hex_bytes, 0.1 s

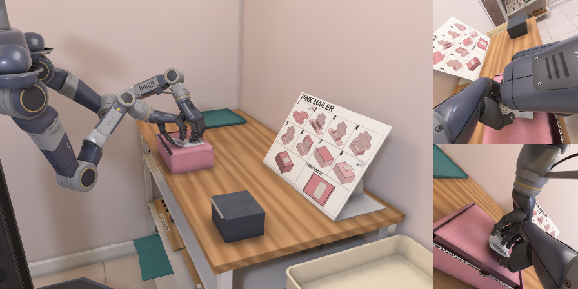R -151 470 1209, 37 93 -1, 88 -34 34, 22, tips 14 27 125, 21 65 125, 4 65 126, -13 65 122, -28 67 109. L -113 475 1241, -12 99 -1, -75 -8 65, 31, tips 15 -23 125, 21 -70 125, 4 -69 125, -13 -71 121, -27 -73 109. Base. Camera 1419, 0 38 93, 100 0 0

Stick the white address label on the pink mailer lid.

7FF7F37F8800800800CDF80080080080080080080080080080080080080080080080080080080080080096E800800800800800800800800800800800800800800800800800800
